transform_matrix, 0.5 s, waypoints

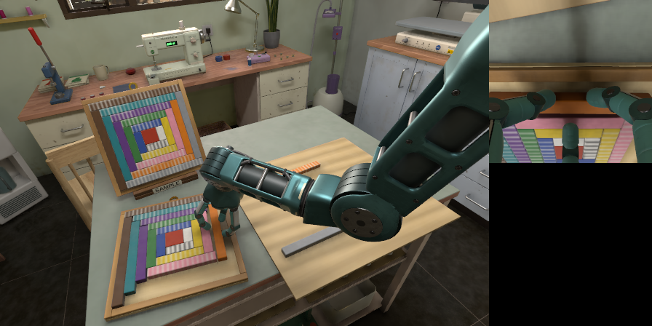R 491 116 39, 11 22 -97, -57 81 12, 38, tips 0 -27 152, 24 14 153, -23 14 152. Base. Camera 73 330 583, 64 -48 -60, -64 -76 -7
matrix: -0.816 -0.568 0.109 0.491 -0.536 0.814 0.225 0.116 -0.216 0.125 -0.968 0.039; gripper: 0.038; thumb: 0.000 -0.027 0.152; index: 0.024 0.014 0.153; middle: -0.023 0.014 0.152
base: 0.000 0.000 0.000

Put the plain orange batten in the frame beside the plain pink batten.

matrix: -0.816 -0.568 0.108 0.495 -0.537 0.814 0.222 0.125 -0.214 0.123 -0.969 0.039; gripper: 0.037; index: 0.023 0.013 0.152; middle: -0.022 0.013 0.152
